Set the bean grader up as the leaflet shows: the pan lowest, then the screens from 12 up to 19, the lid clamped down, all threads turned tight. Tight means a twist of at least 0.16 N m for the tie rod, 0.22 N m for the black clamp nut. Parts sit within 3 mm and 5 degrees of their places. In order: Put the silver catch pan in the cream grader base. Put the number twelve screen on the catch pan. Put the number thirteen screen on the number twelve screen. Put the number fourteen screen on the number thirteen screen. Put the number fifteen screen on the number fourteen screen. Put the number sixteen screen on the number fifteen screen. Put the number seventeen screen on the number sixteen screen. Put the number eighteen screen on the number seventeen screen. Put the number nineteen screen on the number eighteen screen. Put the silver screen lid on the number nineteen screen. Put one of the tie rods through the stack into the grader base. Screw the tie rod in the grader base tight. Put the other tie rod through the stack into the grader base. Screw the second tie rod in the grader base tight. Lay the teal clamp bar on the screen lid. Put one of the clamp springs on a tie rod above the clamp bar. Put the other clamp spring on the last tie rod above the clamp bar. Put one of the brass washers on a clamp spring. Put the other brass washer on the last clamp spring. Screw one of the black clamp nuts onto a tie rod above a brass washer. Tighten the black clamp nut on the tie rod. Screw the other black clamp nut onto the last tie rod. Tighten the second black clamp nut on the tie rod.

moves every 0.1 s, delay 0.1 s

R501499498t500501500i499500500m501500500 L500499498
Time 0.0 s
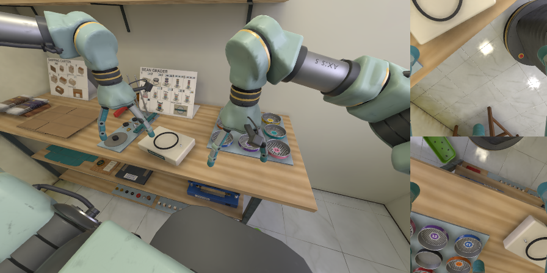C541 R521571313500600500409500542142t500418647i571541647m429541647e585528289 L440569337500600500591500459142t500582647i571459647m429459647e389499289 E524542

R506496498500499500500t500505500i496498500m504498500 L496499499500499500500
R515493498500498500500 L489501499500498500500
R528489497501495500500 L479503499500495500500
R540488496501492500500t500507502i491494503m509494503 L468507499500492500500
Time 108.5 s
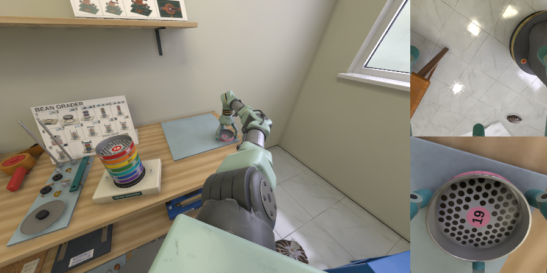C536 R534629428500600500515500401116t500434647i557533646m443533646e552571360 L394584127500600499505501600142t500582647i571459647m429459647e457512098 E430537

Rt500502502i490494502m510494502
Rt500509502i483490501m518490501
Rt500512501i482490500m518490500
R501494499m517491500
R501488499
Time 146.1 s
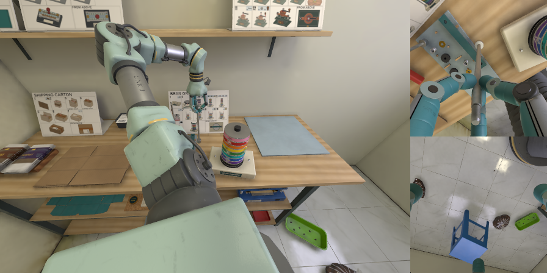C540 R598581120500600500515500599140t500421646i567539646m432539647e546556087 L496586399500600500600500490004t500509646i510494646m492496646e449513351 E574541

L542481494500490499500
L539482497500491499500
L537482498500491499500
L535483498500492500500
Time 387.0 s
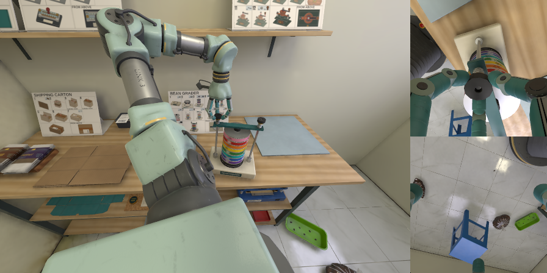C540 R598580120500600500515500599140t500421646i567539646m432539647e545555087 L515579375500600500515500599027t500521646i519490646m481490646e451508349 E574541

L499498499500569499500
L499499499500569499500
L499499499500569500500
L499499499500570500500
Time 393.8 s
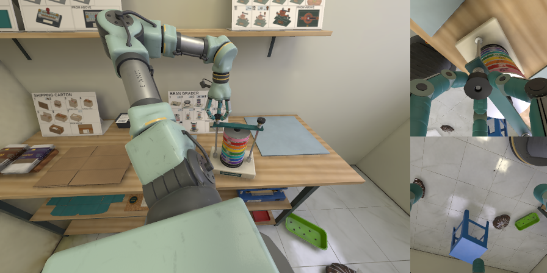C540 R598581120500600500515500599140t500421646i567539646m432539647e545556087 L515580375500600500541500591026t500520646i518488646m481492646e451509349 E574541

L498498500500562500500m528512483
L498498500500554499500
L498498500500545499500
L498498500500538499500e499503501
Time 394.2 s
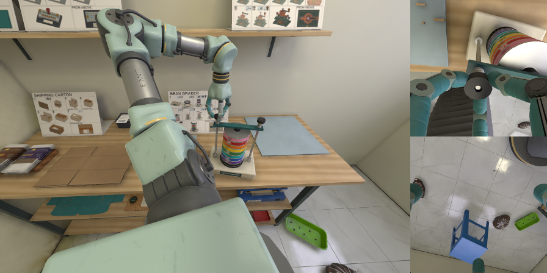C540 R598581120500600500515500599140t500421646i567539646m432539647e545556087 L515580375500600499590500544026t500520646i518488646m481492646e451508349 E574541

L499498500501536500500
L499498500501536500500
L499498500500536500500
L499498500500536500500t500482491i478516486m527509485
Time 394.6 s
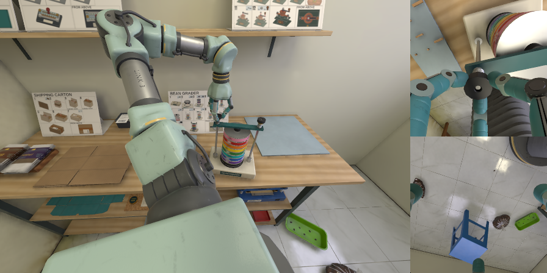C540 R598580120500600500515500599140t500421646i567539646m432539647e545555087 L515580375500600500600500505026t500520646i518488646m481492646e451509349 E574541

L499498500500536500500t500480490i476517484m529510483
L499498500500536500500i476518484
L499498500500536500500
L499498500500536500500m530510483
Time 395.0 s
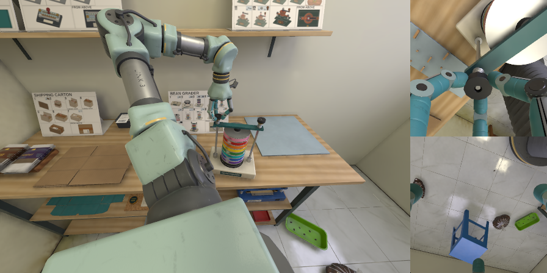C540 R598581120500600500515500599140t500421646i567539646m432539647e545555087 L515580375500600500590500456026t500520646i517487646m481492646e451508349 E574541

L499498500500535499500
L499498500500528499500
L499498500500520500500i478520484m531508482
L499498500500515500500
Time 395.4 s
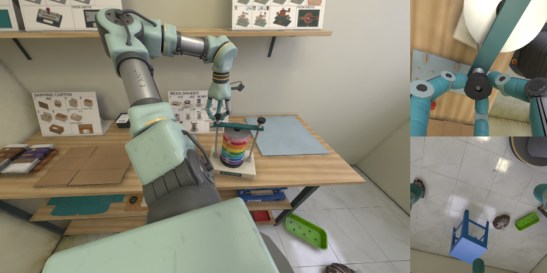C540 R598580120500600500515500599140t500421646i567539646m432539647e545555087 L515580375500600500570500429026t500520646i516486646m480494646e451508349 E574541

L499498500500513500500i479521484m532506482
L499498500500512500500
L499498500501512500500i480522484m533505482
L499498500501513500500
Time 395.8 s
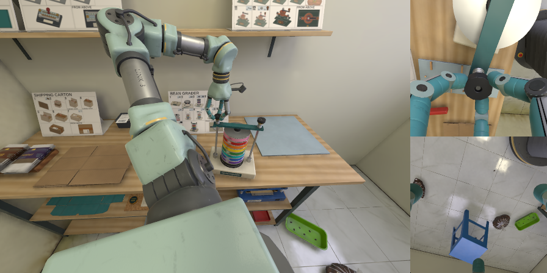C540 R598580120500600500515500599140t500421646i567539646m432539647e545555087 L515580375500600499559500419026t500520646i516486646m480493646e451508349 E574541

L499499500500499500500
hold
Li480523484m534504482
hold
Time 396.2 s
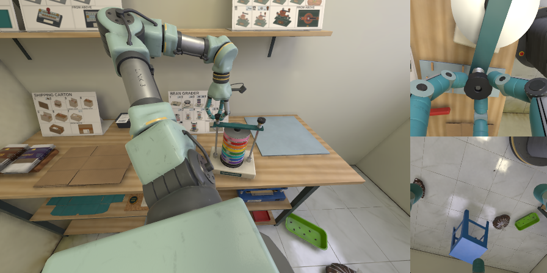C540 R598581120500600500515500599140t500421646i567539646m432539647e545555088 L515580375500600500558500419026t500520646i517487646m481492646e451508349 E574541

hold
L499498500t500483492i481518487m529505485
Lt500493497i492508496m512503495
Lt500501500i501500500m499500500
L499496500t500502500i501499500m499499500
L499489500t500503500i503499500m498498500
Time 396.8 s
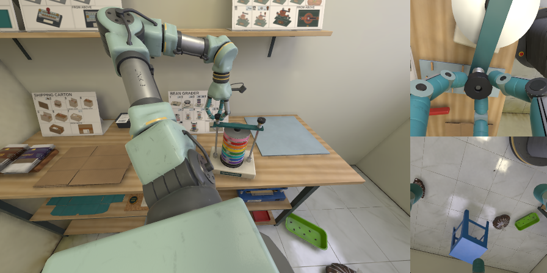C540 R598580120500600500515500599140t500421646i567539646m432539647e545555087 L515580375500600500558500419030t500522646i519486646m478492647e451508349 E574541

L499481499t500503500i503499500m498497500
L497471494t500510500i509496500m492493499
L495465487t500518500i516493500m485489499
L493466478500500499500t500521500i519491500m482487500
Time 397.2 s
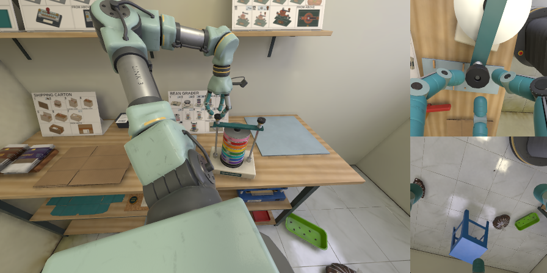C540 R598580120500600500515500599140t500421646i567539646m432539647e545555087 L515573374500600500558500419042t500529646i524484646m474487646e451505347 E574541

L491471471i515493500
L491481470t500508500
L491488474
L494495481m499499500
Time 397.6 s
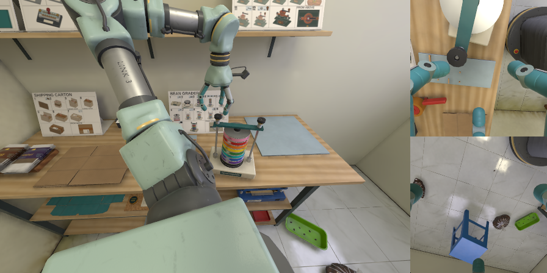C540 R598581120500600500515500599140t500421646i567539646m432539647e545555088 L512563363501600500558500419079t500547646i541476647m459476647e446499339 E574541

L496498488
L497499494
hold
hold
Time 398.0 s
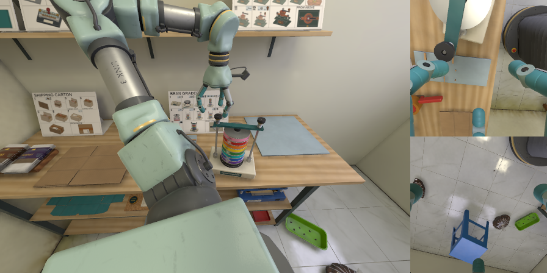C540 R598581120500600500515500599140t500421646i567539646m432539647e545555088 L511562360500600500558500419080t500548646i541476646m458476647e445499337 E574541

hold
L492499499
L483499499
L470499498e475512490
L459499498e466522489
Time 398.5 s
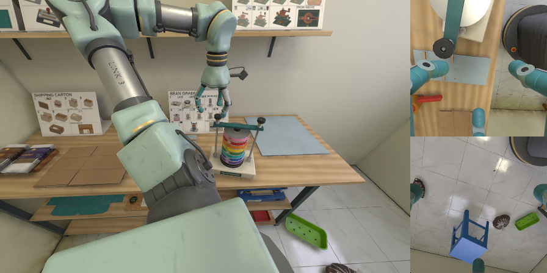C540 R598581120500600500515500599140t500421646i567539646m432539647e545555088 L507562360500600500558500419080t500548646i541476646m458476647e440500334 E574541

L452499498e461528486
L450499498500500501500e463526482
L455499498e468524482
L462499498e475519484
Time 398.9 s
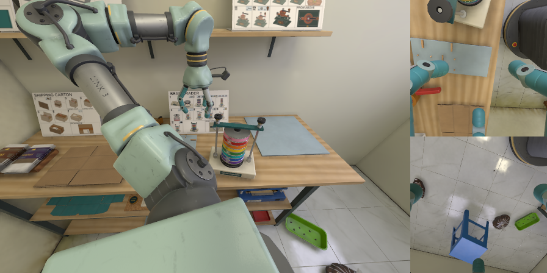C540 R598580120500600500515500599140t500421646i567539646m432539647e546555088 L491562359501600500558499419080t500548646i541476646m458476647e426510329 E574541

L472499499e482515488
L481499500e488510492
L490500500
hold
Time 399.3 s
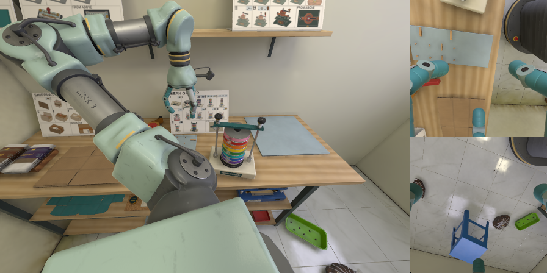C540 R598580120500600500515500599140t500421646i567539646m432539647e546555088 L482562359500600500558500419080t500548646i541476646m458476647e421514326 E574541

hold
L499499500
hold
hold
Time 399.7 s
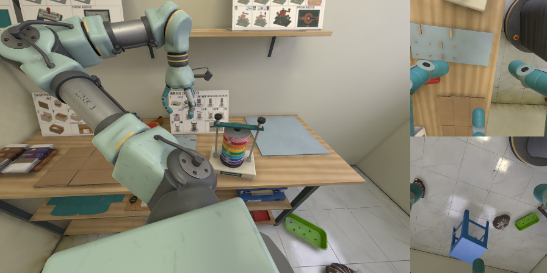C540 R598580120500600500515500599140t500421646i567539646m432539647e546555088 L481562359500600500558500419080t500548646i541476646m458476647e421514325 E574541

hold
hold
hold
hold
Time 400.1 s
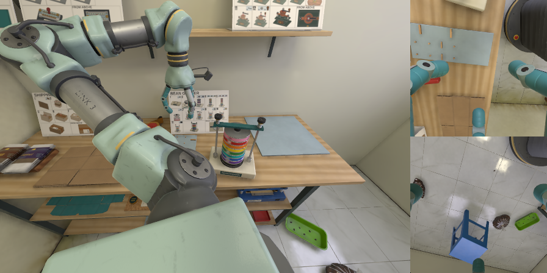C540 R598580120500600500515500599140t500421646i567539646m432539647e546555088 L481562359500600500558500419080t500548646i541476646m458476647e421514325 E574541

done
